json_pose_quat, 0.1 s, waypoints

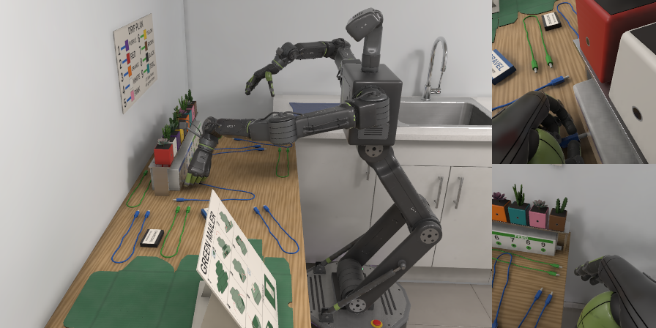R 429 -299 199, 12 41 -90, 96 -27 0, 96, tips 15 -12 123, 21 106 124, 4 106 125, -13 107 122, -28 104 102. L 676 228 12, 42 -18 -89, 0 -98 20, 0, tips 16 -36 106, 19 -58 109, 6 -45 63, -10 -43 56, -22 -42 51. Base. Camera 376 1712 764, 5 -91 -41, -100 -6 -1
{"right": {"position": [0.429, -0.299, 0.199], "rotation": [0.132, -0.777, -0.590, -0.174], "gripper": 0.096, "thumb": [0.015, -0.012, 0.123], "index": [0.021, 0.106, 0.124], "middle": [0.004, 0.106, 0.125], "ring": [-0.013, 0.107, 0.122], "little": [-0.028, 0.104, 0.102]}, "left": {"position": [0.676, 0.228, 0.012], "rotation": [0.097, 0.972, 0.023, 0.215], "gripper": 0.000, "thumb": [0.016, -0.036, 0.106], "index": [0.019, -0.058, 0.109], "middle": [0.006, -0.045, 0.063], "ring": [-0.010, -0.043, 0.056], "little": [-0.022, -0.042, 0.051]}, "base": [0.000, 0.000, 0.000]}

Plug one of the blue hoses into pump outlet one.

{"right": {"position": [0.430, -0.300, 0.198], "rotation": [0.130, -0.776, -0.592, -0.173]}, "left": {"position": [0.680, 0.228, 0.010], "rotation": [0.097, 0.971, 0.022, 0.217], "gripper": 0.001, "thumb": [0.018, -0.046, 0.101], "index": [0.020, -0.048, 0.102], "middle": [0.006, -0.043, 0.064], "little": [-0.021, -0.041, 0.052]}, "base": [0.000, -0.001, 0.000]}
